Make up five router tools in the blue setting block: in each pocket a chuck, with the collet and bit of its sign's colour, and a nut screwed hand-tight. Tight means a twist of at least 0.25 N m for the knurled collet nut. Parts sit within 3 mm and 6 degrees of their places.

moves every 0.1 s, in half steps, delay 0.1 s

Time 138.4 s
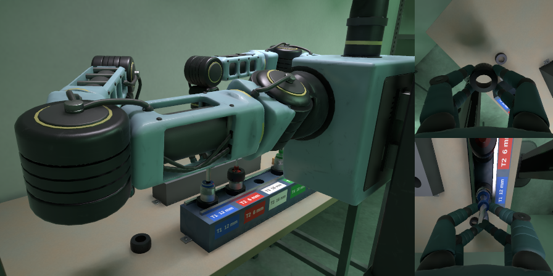C518 R498571426500600500566500425012t518485630i519514631m481505628r481494628e556514477 L458570392500600500494500600028t520521630i519477631m481479631r481522630e471526317

R503510500 Li504541476m504541475r504460476
Li504541476m504541475r504460476
Li504541476m504541475r504460476
Li504541476m504541475r504460476
Li504541476m504541475r504460476
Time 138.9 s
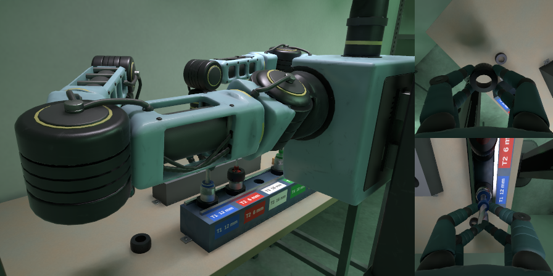C518 R498573426500600500566500425012t518485630i519514631m481505628r481494628e555515477 L458570392500600500494500600028t520521630i519477630m481479631r481522630e471526317

Li504541476m504541475r504460476
Li504541476m504541475r504460476
R504506501 Li504541476m504541475r504460476
R504518501 Lt497475489i504541476m504541475r504460476
R503534500 Li504541476m504541475r504460476
R503544500e497514497 Li504541476m504541475r504460476
R503542500 Lt498474489i504541475m504541474r504460475
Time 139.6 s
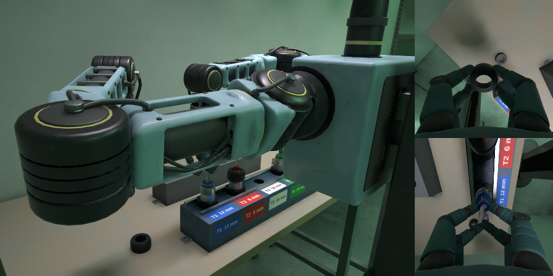C518 R498577426500600500566500425012t518485630i519514631m481505628r481494628e555516477 L458570392500600500494500600028t519521630i519477630m481478631r481522630e471526317

R503534500t500514495m500486493r500513493 Li504542475m504541474r504459475
R503524500t500507498i500488495m500493497r500506497 Li504542475m504542474r504459475
R503514500499502502500t500499500i500501500m500501500r500499500 Li504542475m504541474r504459475
Rt500498500i500503500m500502500r500498500 Li505541475m504541474r504459475
R503500500500500500500t500496500i500504500m500504500r500496500 Li505541475m504541474r505460475
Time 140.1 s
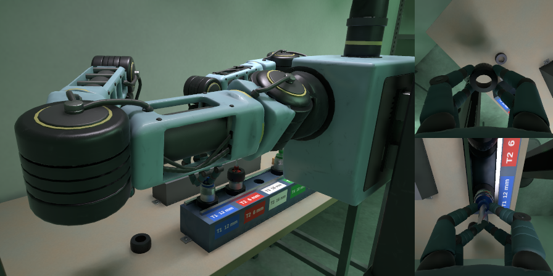C518 R498582426500600500566500424015t518484631i519515631m481507628r481493628e555518477 L458570392500600500494500600028t519521630i519477630m481479631r481522630e471526317

R504486501 Li505541475m504541474r505460475
R503466500r500498500 Li505541475m505541474r505460475
R503432500t500501500i500502500m500507502r500494502 Li505541475m505541474r505460475
R503398500t500500501m500508502r500492502 Li505541475m505541474r505460475
R507398526t500493500i500508500m500514502r500486502 L507492504500490500500i505541475m505541474r505460475
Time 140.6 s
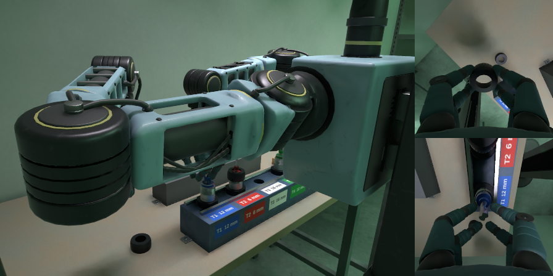C518 R498575426500600500566500425021t518482631i519519631m481513629r481487629e555515477 L458570392500600500494500600028t519521630i519477630m481479631r481522630e471526317

R512426567i500507500m500512502r500488502e534468538 L515482510500474500500i505541475m505541474r505460475
R516462606t500494500r500491501e550484559 L536474529500460500500i505541475m505541474r505460475
R519486632m500505501r500495501e559492567 L558470553500452500500i505541475m505541474r505460475
R521496641 L580474573500448500500i505541475m505541474r505460475
R521500641 L594478585500446500500i505541475m505541474r505460475
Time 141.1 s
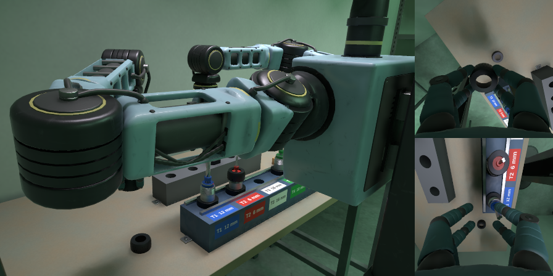C518 R499566441500600500566500425035t518474631i519526631m481525631r481475631e561511484 L463567396500600500474500597028t519521630i519477630m481479631r481522630e469523320

R521502641 L603482589500446500500i505541475m505541474r505460475
R521506639 L606486592500446500500i505541475m505541474r505460475e456430614
R520510640 L607490593501446498500i505541475m505541474r505460475e465426624
R520512640 L607494593501446498500i505541475m505541474r505460475e475432635
R520518640 L606496592501446498500i505541475m505541474r505460475e487436639
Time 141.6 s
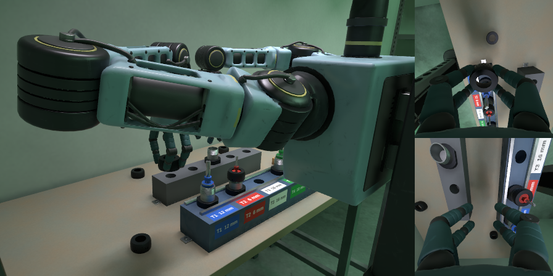C518 R503567469500600500566500425035t518474631i519526631m481525631r481475631e573513495 L482564414499600499442500581028t519521630i519477630m481479631r481522630e460511339

R521522639502500501500 L604496591501446498500i505541475m505541474r505460475
R520534633 L593496582501446498500i505541475m505541474r505460475
R521544626 L581498572501446498500i505541475m505541474r505460475
R517554605 L564498555501446498500i505541475m505541474r505460475
R514560581 L546500538501446498500i505541475m505541474r505460475
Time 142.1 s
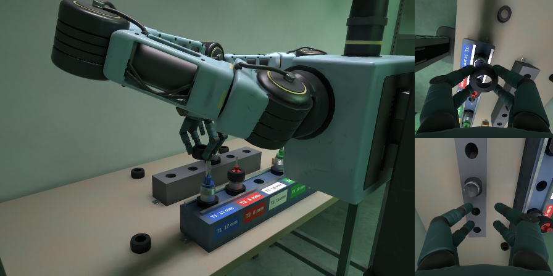C518 R506572495500600499566500425035t518474631i519526631m481525631r481475631e582517501 L499564430499600499417500556028t519521630i519477630m481479631r481522630e459501365

R508556550 L528500523501456498500i505541475m505541474r505460475
R506546528 Li505541475m505541474r505460475
R504530511 L506498502i505541475m505541474r505460475
Li505541475m505541474r505460475
Li505541475m505541474r505460475
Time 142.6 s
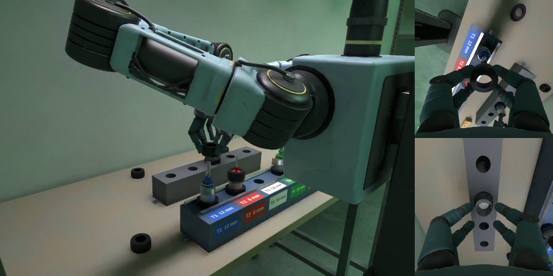C518 R507582504500600500566500425035t518474631i519526631m481525631r481475631e584522502 L504564434500600499406500535028t519521630i519477630m481479631r481522630e461498373

R501500498 Li505541475m505541474r505460475
Li505541475m505541474r505460475
Li505541475m505541474r505460475
Li505541475m505541474r505460475
Li505541475m505541474r505460475
Li505541475m505541474r505460475
R500498497 Li505541475m505541474r505460475
L501498498i505541475m505541474r505460475
Li505541475m505541474r505460475
Li505541475m505541474r505460475
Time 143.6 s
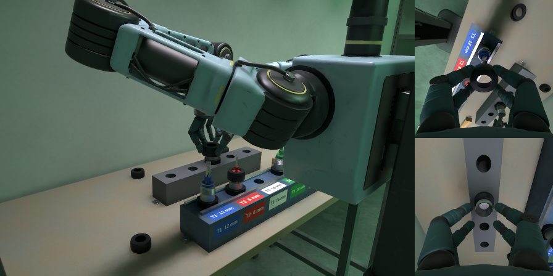C518 R507582504500600500566500425035t518474631i519526631m481525631r481475631e584522502 L504564434500600499406500535028t519521630i519477630m481479631r481522630e461498372

Li505541475m505541474r505460475
Li505541475m505541474r505460475
Li505541475m505541474r505460475
R503500497 L499500494502496501500i505541475m505541474r505460475
R504512498e498500499 L495504478502482501500i505541475m505541474r505460475
R504528498 L491512464500468500500i506541475m505541474r505460475e494502464
R504544498 L489524466500456500500i506541475m505541474r505460475
R503554497t500507500i500493500m500493500r500507500 L493538476500450500500i506541475m505541474r505460475
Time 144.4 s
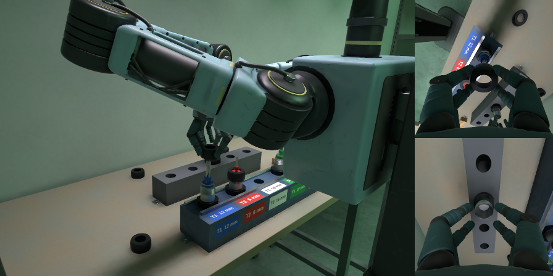C518 R507585504500600500566500425035t518474631i519526631m481525631r481475631e584522502 L503565431500600500403500526028t519521630i519477630m481479631r481522630e460499370

R503550497t500512500i500488500m500488500r500512500 L498558490500448500500i506541475m505541474r506460475
R503538500t500512500i500488500 L501572498500448500500i506541475m505541474r506460475
R503522500t500509497i500486495m500486495r500514495 L503576500500448500500i506541476m505541474r506460475
R503510500500502500500t500518491i500473485m500472485r500528485 L503570497500448500500i506541476m505541474r506460475
R503506497t500527483i500460471m500459470r500540471 L503558497500448500500i506541475m506541474r506460475
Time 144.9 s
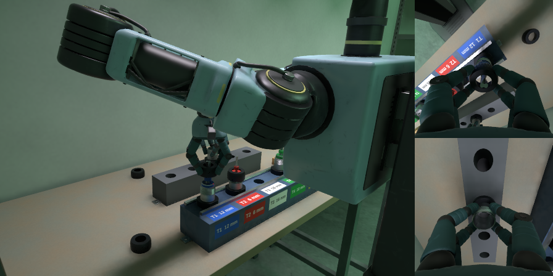C518 R507592504500600500566500425014t519484630i519515630m481515630r481484630e583526501 L502579430500600500401500488028t519521630i519477630m481479631r481522630e459502370

Rt500527483m500460470r500540470 L501546498500452500500i506541475m506541474r506460475
Ri500461471m500460470r500540470 L503534500500466500500i506541476m506541474r506460475
Rr500540470 L503522500i506541476m506541474r506460475
Rt498524486 Li506541475m506541473r506460475
L501504498i506541476m506541474r506460475
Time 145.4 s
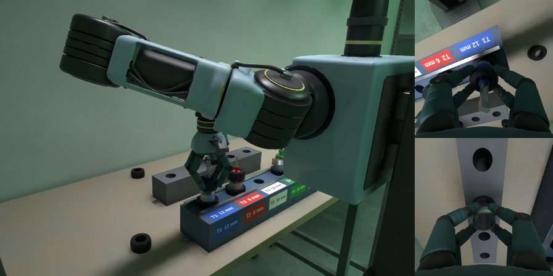C518 R507593503500600500565500424011t520487628i519514629m481514629r481485630e583526501 L502585430500600500406500467028t519521630i519477630m481479630r481522630e458505372

Lt497474489i506541475m506541474r506459475
L501502498500500500500i506541475m506541473r506459474
Li506541475m506541473r506459474
Li506541475m506541473r506459474
R503498500 L501502498500510500500i506542475m506542473r506459474e502494501
R503484500 L501502498500548500500i506542475m506542473r506459474
R501464498 L501502498500592500500i506542475m506542473r506459474
R501432498t498522488i501464475m501464475r501537474 L501502498500626500500i506542475m506542473r506459474
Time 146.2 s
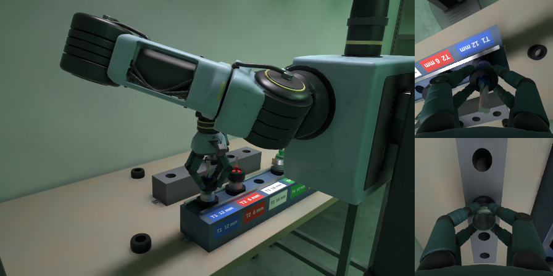C518 R507593503500600500565500424011t520487629i519514629m481514629r481485630e583526501 L502585430500600500404500472028t519521630i519477630m481479630r481522630e458504372

R501404498t498523487i501462473m501462473r501538472 L501502498500642500500i506542475m506541473r506459474e499508502
R501380498t498524486i501461470m501461470r501540469 L501502498500648500500i506542475m506541473r506459474
R508380491e506446499 L501504498500650500500i506541475m506541473r506459474
R529400464e523450506 L501504498500650500500i506541475m506541473r506459474
R555430436e550462515 L501502498500650500500i506541475m506541473r506459474
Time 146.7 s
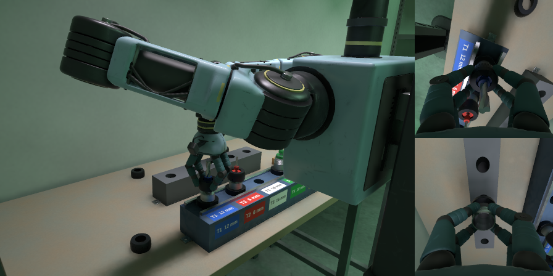C518 R507576503500600500565500424011t520487629i519514629m481514629r481485630e584520502 L502585430500600500417500556028t519521630i519477630m481479630r481522630e458505372

R579460410e563480521 L501502498500650500500i506542475m506542473r506459474
R592478397i501461470m501461470r501540469e569486520 L501502498500650500500i506542475m506542473r506459474
R597490391498498499500i501461470m501461470r501540469e566494518 L501504498500650500500i506542475m506542473r506459474
R597496388i501461470m501461470r501540469e561492514 L501504498500650500500i506542475m506542473r506459474
R597500388i501461470m501461470r501540469 L501502498500650500500i506542475m506542473r506459474
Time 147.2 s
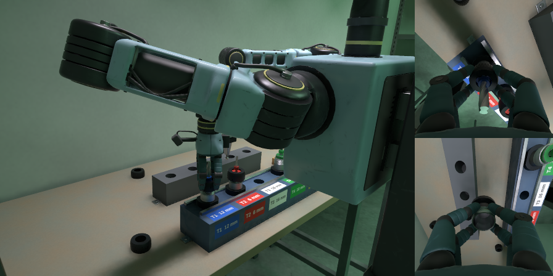C518 R520568488499600501565501424011t520487629i519514629m481514629r481485630e595514505 L502585430500600500501500600028t519521630i519477630m481479630r481522630e458507372

R593502393i501461470m501461470r501540469 L501502498500650500500i506542475m506542473r506459474
R584502404t497524486i501461470m501461470r501540469 L501502498500652500500i506542475m506542473r506459474e500506503
R572504419i502461470m502461470r501540469 L501504498500652500500i506541475m506542473r506459474
R553506442i502461470m502461470r502540469 L501504498500652500500i506541475m506542473r506459474
R536506460i502461470m502461470r502540469 L501504498500650500500i506541475m506542473r506459474e500504503
